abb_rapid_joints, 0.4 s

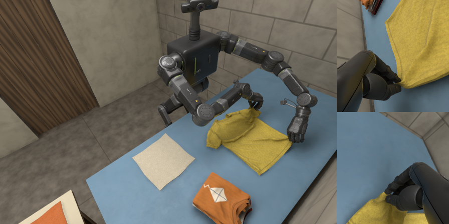R joints 64 6 -89 100 41 -55 35, 347 191 877, 2 11 -99, 42 90 11, 0, tips 14 40 125, 23 52 126, 3 51 126, -12 47 122, -28 49 109. L joints 76 24 -90 49 113 -49 -78, 635 130 856, 26 5 -96, -10 100 3, 0, tips 16 -37 126, 22 -50 126, 4 -49 126, -12 -47 122, -28 -49 109. Torso joints 323. Base. Camera 756 -722 1712, -61 39 -69, 61 79 -9
T_ROB_R: MoveAbsJ [64.1,5.6,-88.9,99.6,41.0,-54.7,35.1], vmax, fine, tool0;
T_ROB_R: g_MoveTo 0.0;
T_ROB_R: Set_thumb [14.4,40.1,125.3];
T_ROB_R: Set_index [23.0,51.9,126.1];
T_ROB_R: Set_middle [3.3,51.4,126.4];
T_ROB_R: Set_ring [-12.5,47.1,121.9];
T_ROB_R: Set_little [-27.9,49.1,109.0];
T_ROB_L: MoveAbsJ [76.1,23.6,-89.6,49.2,113.2,-49.0,-78.1], vmax, fine, tool0;
T_ROB_L: g_MoveTo 0.0;
T_ROB_L: Set_thumb [15.6,-36.9,125.6];
T_ROB_L: Set_index [21.9,-50.1,125.6];
T_ROB_L: Set_middle [3.9,-48.5,126.4];
T_ROB_L: Set_ring [-12.5,-47.2,121.9];
T_ROB_L: Set_little [-28.0,-49.4,109.4];
Set_torso [323.4];
Set_base [0.0,0.0,0.0];

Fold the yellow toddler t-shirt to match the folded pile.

T_ROB_R: MoveAbsJ [66.8,13.9,-88.8,105.8,48.0,-47.4,27.8], vmax, fine, tool0;
T_ROB_R: g_MoveTo 0.5;
T_ROB_R: Set_thumb [16.8,59.4,118.3];
T_ROB_R: Set_index [20.4,40.2,121.2];
T_ROB_R: Set_middle [4.0,44.9,122.5];
T_ROB_R: Set_ring [-12.4,47.2,121.9];
T_ROB_R: Set_little [-27.7,49.2,109.0];
T_ROB_L: MoveAbsJ [79.1,21.9,-93.5,51.4,108.7,-48.7,-71.6], vmax, fine, tool0;
T_ROB_L: Set_thumb [17.3,-58.5,117.7];
T_ROB_L: Set_index [20.2,-39.5,121.7];
T_ROB_L: Set_middle [4.9,-42.3,122.4];
T_ROB_L: Set_ring [-12.5,-48.0,121.9];
T_ROB_L: Set_little [-27.8,-50.1,109.4];
Set_torso [324.5];
